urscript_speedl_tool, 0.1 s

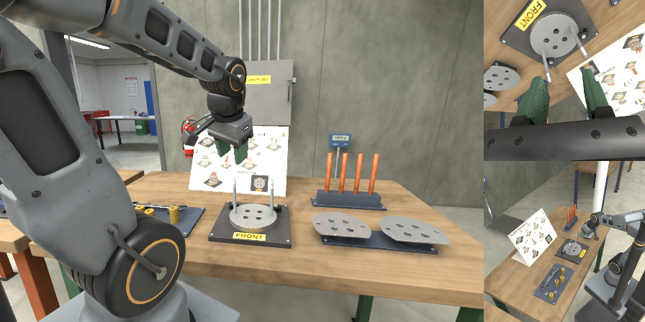R -25 132 524, 6 92 40, -78 -20 59, 44. Base. Camera 392, 0 28 96, 100 1 0

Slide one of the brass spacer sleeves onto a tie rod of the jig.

speedl(in_tool([0.090, 0.103, 0.117, -0.52, 0.22, 1.54]), a=5)
rq_move(136)
set_base([0.000, 0.000, 0.00])
